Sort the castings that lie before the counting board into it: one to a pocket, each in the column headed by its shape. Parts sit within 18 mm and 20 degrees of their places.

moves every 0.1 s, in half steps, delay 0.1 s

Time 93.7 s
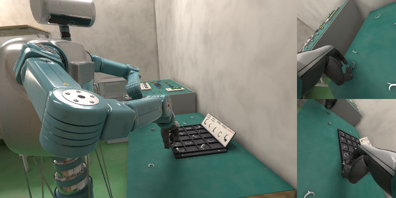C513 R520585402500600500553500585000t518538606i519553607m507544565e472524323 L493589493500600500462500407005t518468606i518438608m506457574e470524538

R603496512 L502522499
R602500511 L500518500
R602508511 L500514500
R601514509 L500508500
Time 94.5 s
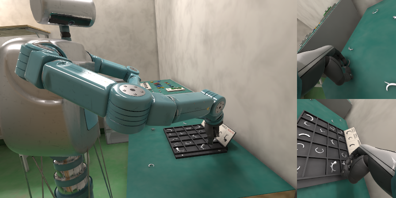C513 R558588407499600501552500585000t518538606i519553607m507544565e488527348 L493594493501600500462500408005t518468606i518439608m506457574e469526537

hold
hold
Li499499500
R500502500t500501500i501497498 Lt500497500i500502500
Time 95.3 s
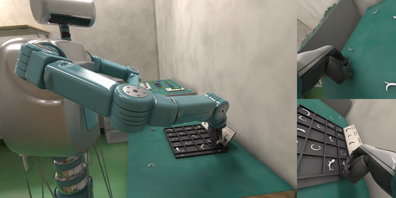C513 R559590407500600500553500585000t518537606i519554608m507544565e488528349 L493594493501600500462500408000t518463606i519442607m506457574e469526537

R498500501t500496500i499504500m500500501 Lt500499500i500504501
R497496499t500494500i499508500m500499505e501490494 Lt500498500i501504500
R487484494500496500500m500500506 Lt500498500i501505500
R472470490500490500500m499500506 Lt500496500i500504500
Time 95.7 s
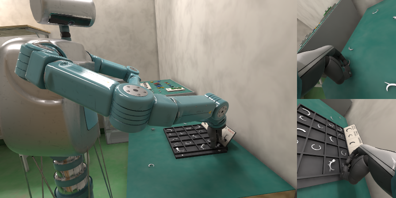C513 R558589407500600500552500586006t518532606i518561607m507543569e488527348 L493594493501600500462500408000t518462607i519446608m506457574e469526537

R446466482500482500500m499500504 Lt500499499i500501499
R420470475500474500500i500501500m500500503 Lt500497498i500503498m500500497
R404480469500470500500t500500501m500500502 Lt501497497
R398490468500468500500 Lt501496498i501504498m500500497
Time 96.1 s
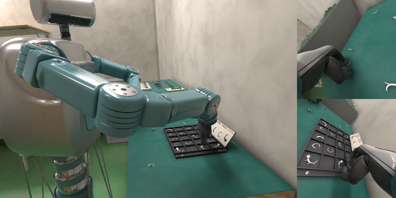C513 R543583402501600500537500593008t518531606i518563608m506543574e481525334 L493594493501600500462500408000t518461606i519446608m506456572e469526537

R396498467499468503500 L498498501m500500497
R394500468499468503500e450484441 L498494501t500496498m500500497
R396502467501468502500 L498484501m500500497
R396504467501468502500 L497476502
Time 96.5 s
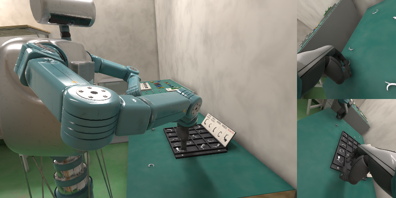C513 R521582395501600500515500599007t518531607i518563608m506543574e470522321 L493592493500600500462500408000t518461606i519446608m506456568e469526538

R396506467499468503500 L494472502m500500497
R402508470499470503500 L492472503e503484505
R425508477501476502500 L492476503m500500497
R453504485501484502500 L495480503
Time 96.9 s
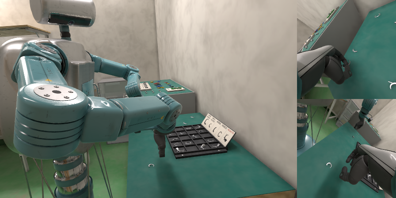C513 R502584389501600500494500600007t518531607i518563608m506543574e460519313 L491587494500600500462500408000t518461606i519446608m506456565e470523539

R477502494 L497488502m500499498
hold
L500500500
hold
hold
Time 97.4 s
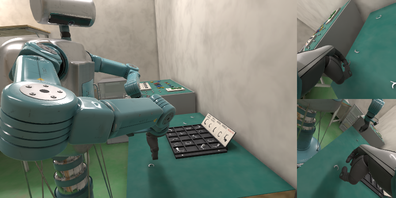C513 R499584388500600500491500600007t518531607i518563608m506543574e459519312 L491585494500600500462500408000t518461606i519446608m506455563e469522539

R497508499500504500500 L512498485
R494516499500510500500 L527496468e529486467
R492524498500514500500 L544496450e545474447
R492528498500512500500 L556494440500502500500e549464433
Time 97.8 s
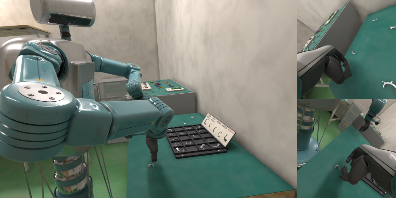C513 R498587388500600500497500600007t518531607i518563608m506543574e457519311 L496585488500600500462500408000t518461606i519446608m506455563e475520533

R494528499500508500500 L563494431e543474427
R497524499500506500500 L564494430500502500500e535486425
R498520501 L563498431
R500516500 L561500432500502500500
